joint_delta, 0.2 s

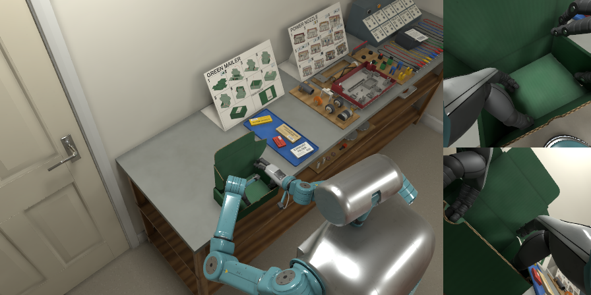R joints 34 32 -59 123 -30 -78 65, 521 -133 67, 59 -10 -80, 80 1 59, 94, tips 18 -7 124, 21 101 126, 4 102 125. L joints 56 13 -52 93 40 -91 62, 501 7 34, -35 -28 -89, -93 2 36, 72, tips 15 -3 124, 21 -91 125, 6 -90 124. Torso joints 271. Base. Camera -58 605 1336, 49 -42 -76, -66 -76 0

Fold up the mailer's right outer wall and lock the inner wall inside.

R524495524510600450439502t476496494i500502500m500500500 L494500499480503502496515t500501500i500500500m491472498 B500500500
